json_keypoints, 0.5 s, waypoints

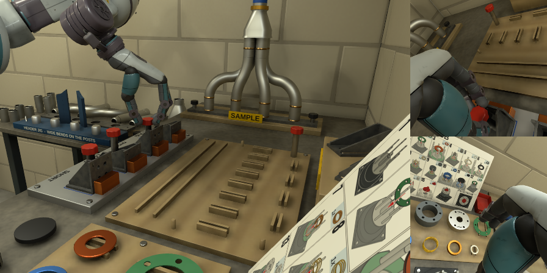R 692 -277 321, 0 0 -100, 95 -32 0, 119, tips 21 -14 152, 30 130 154, 6 130 155. L 655 260 94, -1 0 -100, -67 -75 0, 20, tips 21 -36 153, 34 -76 154, 9 -78 153. Base. Camera 1091 -311 295, -41 85 -33, 90 44 2
{"right": {"points": [691.7, -277.4, 441.3, 626.0, -254.7, 321.4, 757.6, -299.6, 321.3], "thumb": [21.3, -13.6, 151.9], "index": [29.9, 129.6, 153.6], "middle": [5.7, 130.3, 154.5]}, "left": {"points": [655.6, 259.6, 214.3, 641.4, 245.1, 94.3, 668.2, 275.1, 94.3], "thumb": [20.7, -36.3, 152.7], "index": [33.6, -76.0, 154.2], "middle": [8.8, -77.9, 153.5]}, "base": [0.0, 0.0, 0.000]}

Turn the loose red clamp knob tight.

{"right": {"points": [691.0, -276.1, 442.0, 625.3, -253.5, 322.0, 756.9, -298.4, 322.1]}, "left": {"points": [654.8, 260.5, 214.5, 642.2, 261.9, 94.5, 666.7, 259.1, 94.5], "thumb": [23.9, -59.7, 145.8], "index": [31.4, -64.4, 150.4], "middle": [8.0, -67.7, 149.7]}, "base": [0.1, -0.1, 0.001]}
